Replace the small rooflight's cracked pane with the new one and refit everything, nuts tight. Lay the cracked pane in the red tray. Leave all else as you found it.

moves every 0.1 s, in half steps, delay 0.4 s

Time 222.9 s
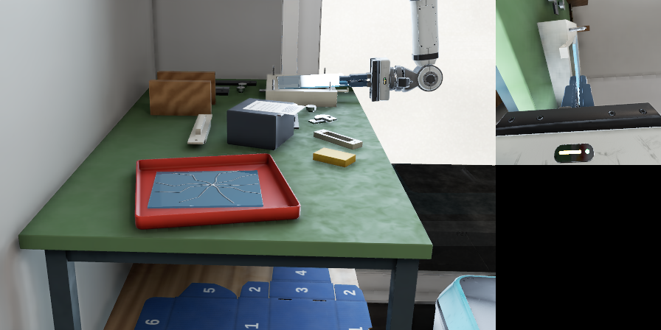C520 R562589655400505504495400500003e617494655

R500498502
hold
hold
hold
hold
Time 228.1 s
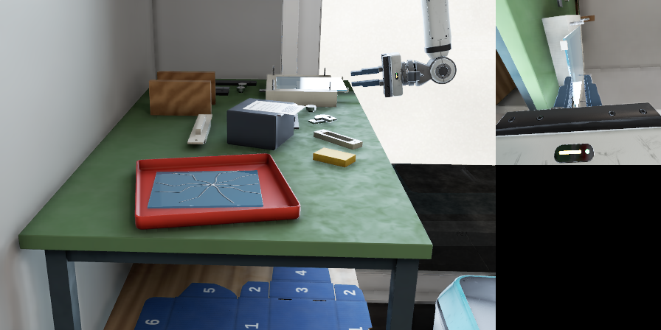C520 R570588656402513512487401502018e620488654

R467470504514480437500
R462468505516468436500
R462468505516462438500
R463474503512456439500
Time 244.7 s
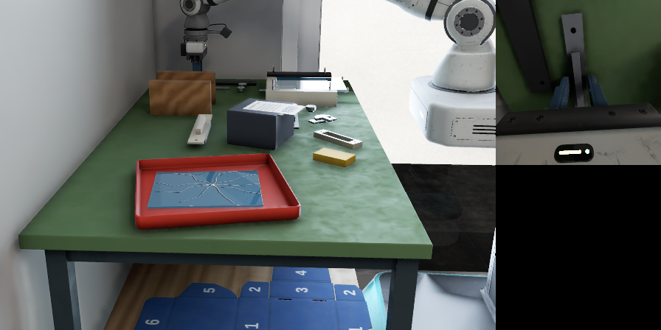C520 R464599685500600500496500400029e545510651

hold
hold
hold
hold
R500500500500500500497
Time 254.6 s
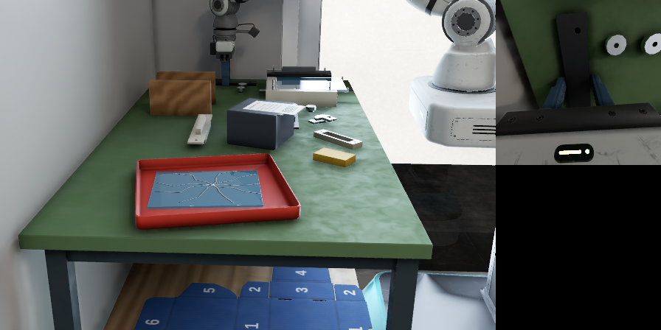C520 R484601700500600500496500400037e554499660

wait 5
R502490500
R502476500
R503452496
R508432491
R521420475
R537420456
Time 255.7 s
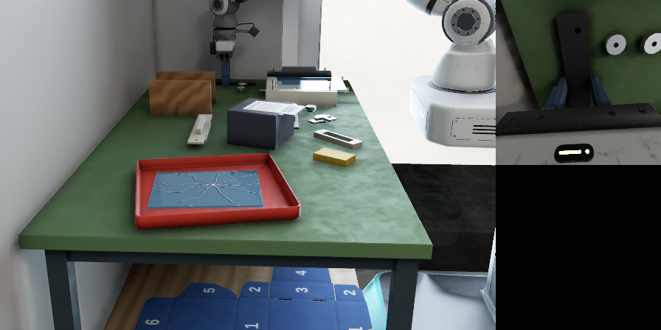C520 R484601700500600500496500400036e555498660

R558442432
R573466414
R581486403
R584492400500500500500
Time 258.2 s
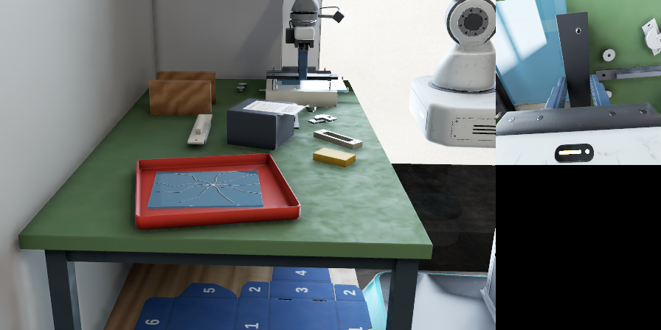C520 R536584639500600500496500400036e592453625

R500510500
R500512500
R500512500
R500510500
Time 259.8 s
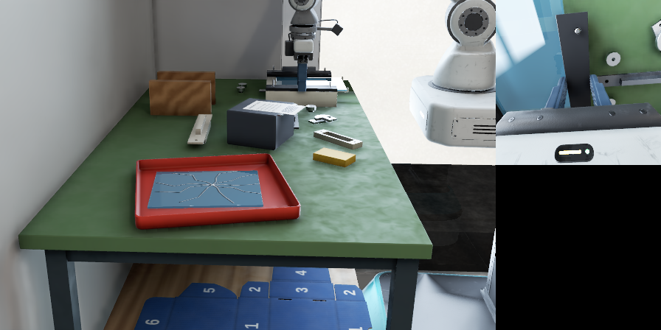C520 R535591639500600500496500400036e585456627

R500500500500500500515
hold
hold
hold
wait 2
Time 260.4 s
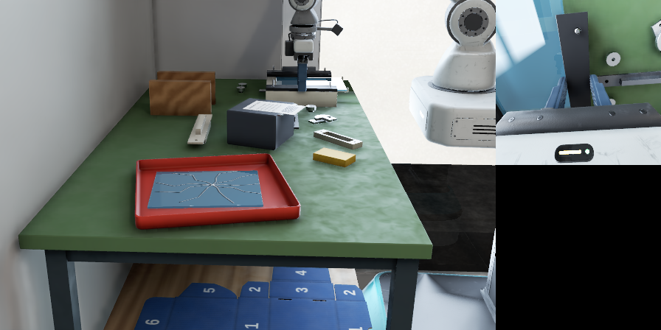C520 R535591639500600500496500400036e585456626

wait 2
R500490500
R500478500
R500460498500504500500
R500450492500512500479
R495456475502532500500
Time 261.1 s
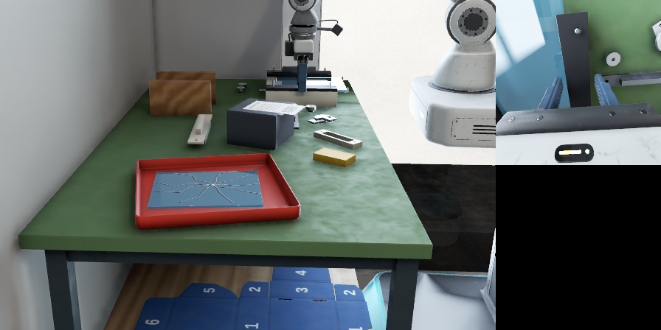C520 R535591639500600500496500400051e585456626

R490470455502558500500
R484488434500582500500
R482502423500600500500
R482516421500608500500
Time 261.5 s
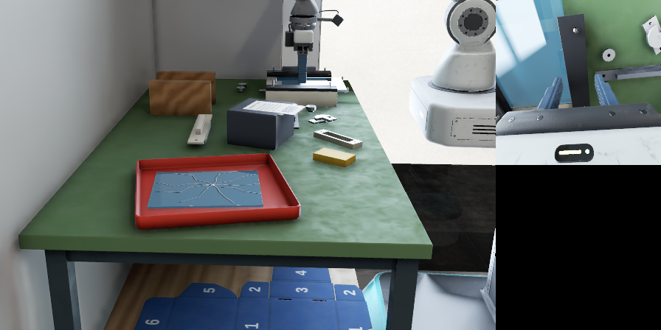C520 R535584638500600500493500400050e591453625

R484528424500608500500
R485534428500606500500
R486536434500598502500
R489530451500574502500
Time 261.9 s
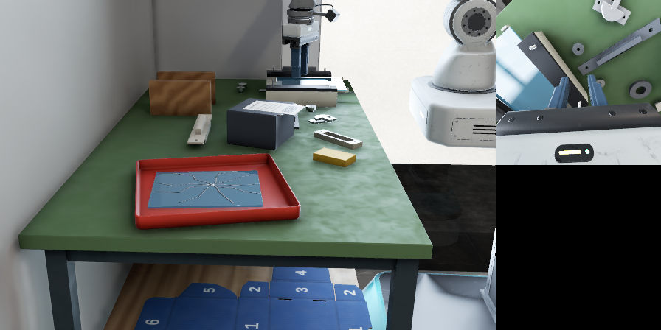C520 R533581626500600501441500419030e592452619

R494518468498548500500
R497508485498526500500
hold
hold
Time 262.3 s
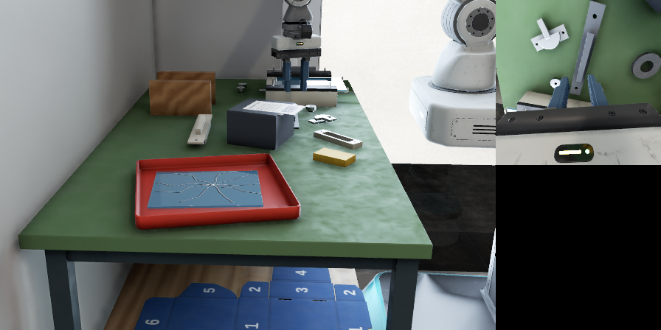C520 R529587610500600501402500481030e585455613

hold
R500506500
R500514500
R500524500
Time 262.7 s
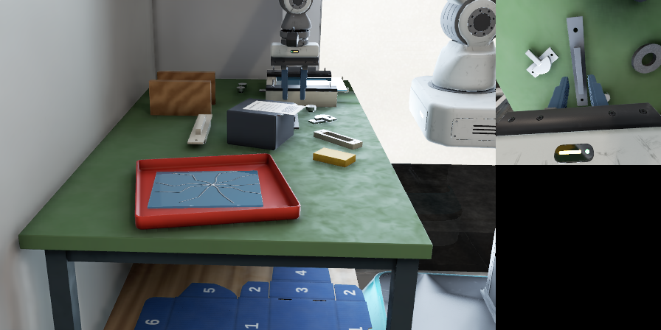C520 R528590606500600500400500504030e583457611

R498532500
R498534500
R500532500500502500500
R500522500
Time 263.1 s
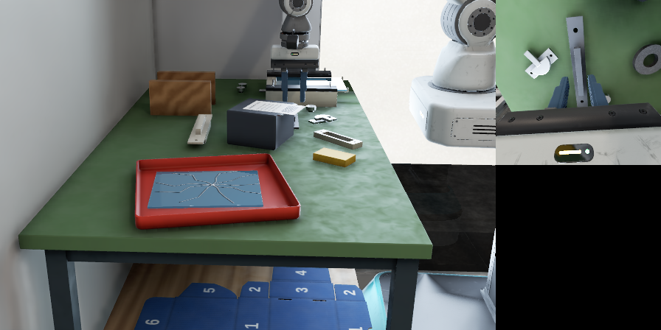C520 R528592606500600500400500504030e581457611

R500514500
hold
hold
R500500500500500502477
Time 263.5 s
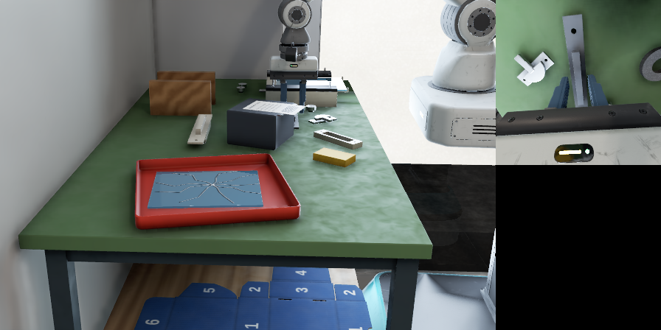C520 R528599606501600500400501505030e576461610

hold
hold
hold
hold
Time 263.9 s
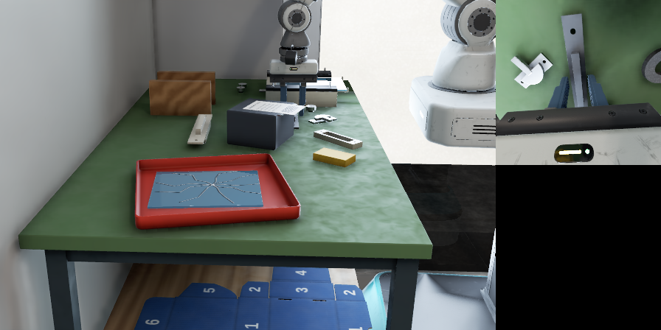C520 R528600606500600500400500505030e575462610

hold
hold
R502498500500500500497
R502498500500500500497
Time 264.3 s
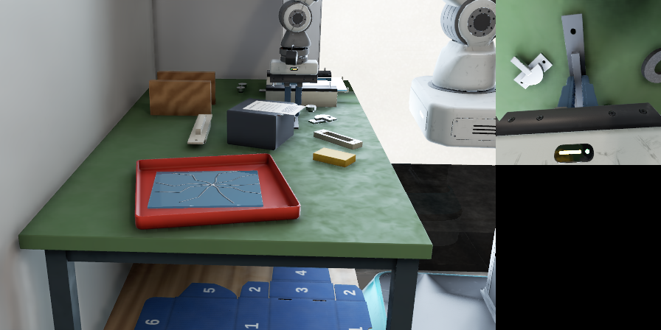C520 R528600606499600500400499505010e575462610

R500500500500500500497
R500500500500500500497
R500500500500500500497
hold
R500500500500500500497
R500498500500500500497
R500498500500500500497
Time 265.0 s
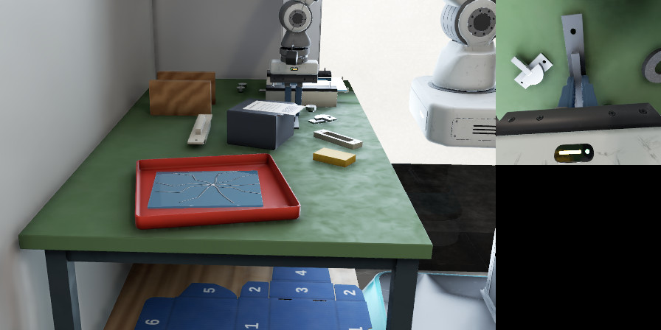C520 R528600606500600500400500505010e575462610

R500498500500500500497
R500490500500500500497
R500480500500500498497
R500462500500500500497
R500446500500500500497
R502436500500500500497
R500434502502498500497
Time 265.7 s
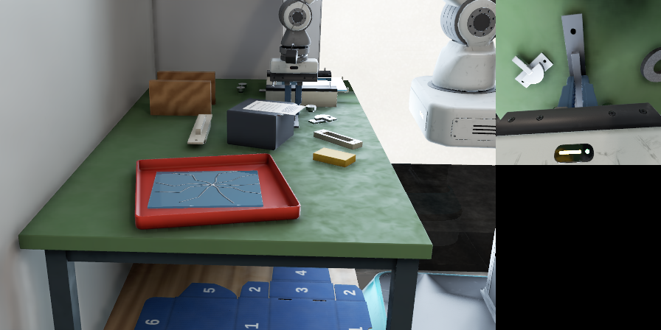C520 R528599606500600500400500505010e575461610

R499436506500492500497
R502444513500482500497
R509460530500458500497
R511476547500432500497
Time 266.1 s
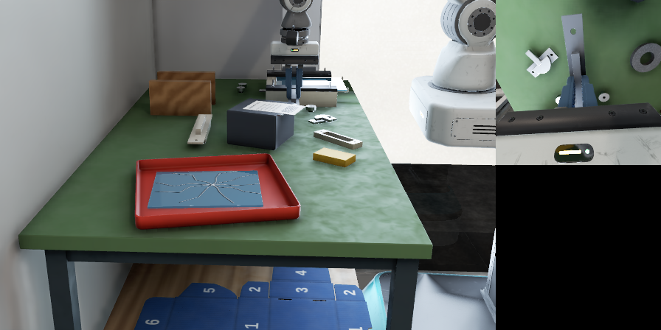C520 R528587606500600500400500505010e583456611

R515490560500412498500
R518498568500402498500
R517500572500396500500
R517500572500394500500
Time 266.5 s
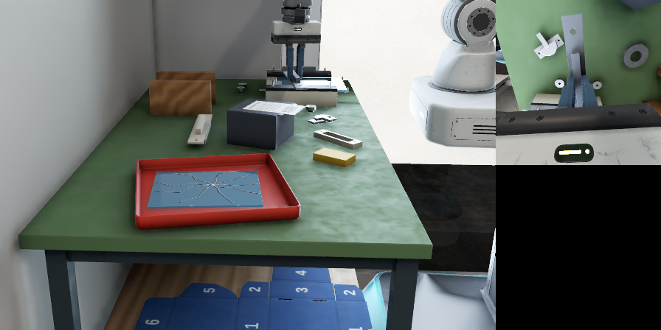C520 R529577611499600500402499482010e592452613

R518504568500400500500
R517508562500408500500
R511514547500432500500
R507520528502456500497
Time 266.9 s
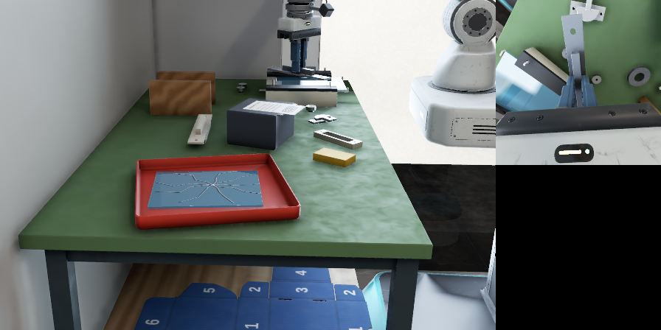C520 R532576625500600500437500422010e595450618

R504520513502478498497
R501516504500492498497
R500508500500500500497
R500502498500502500497
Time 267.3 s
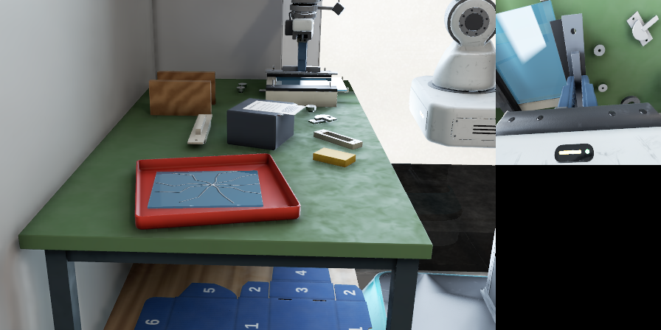C520 R535579637499600500490499401010e596451623

R500500498500500500497
R500500500500500500497
R500500500500500500497
R502498500500500500497
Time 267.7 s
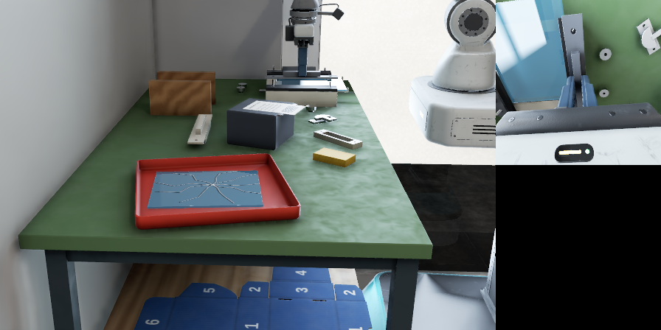C520 R535582638500600500496500400010e593452624

R500498500500500500497
R500498500500500500497
R500500500500500500497
R500500500500500500497
R500502500500500500497
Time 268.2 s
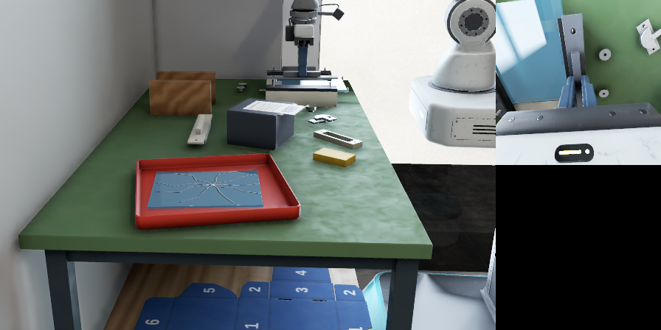C520 R536582637500600500496500400010e593452624

R500506500500500500497
R500508500500500500497
R500510500500500500497
R500512500500500500497
R500512500500500500497
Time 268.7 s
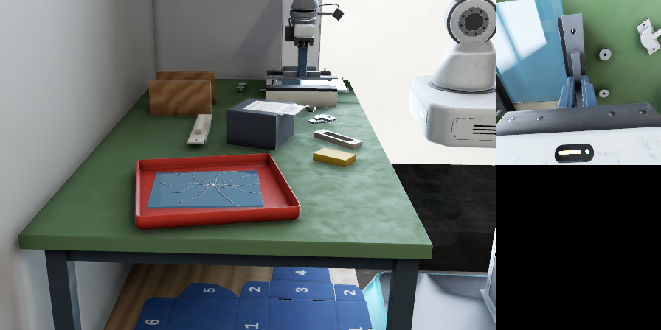C520 R535582637500600500496500400010e593452624

R500510500500500500497
R502510500500500500497
R502510500500500500497
R500512500500500502497
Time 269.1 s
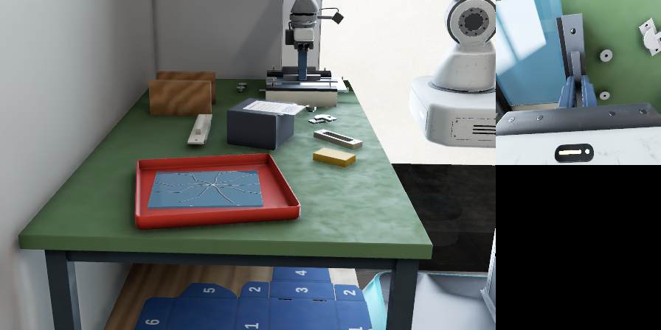C520 R535585637500600500496500400010e591453624

R500512500500500502497
R500510500500500500497
R500500500
hold
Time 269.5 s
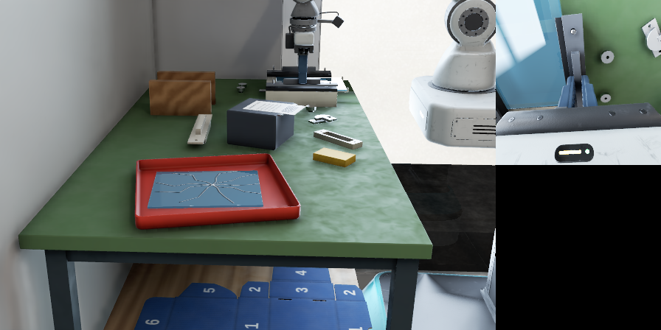C520 R536587637500600500496500400010e589454625

hold
hold
hold
R500500500500500500497
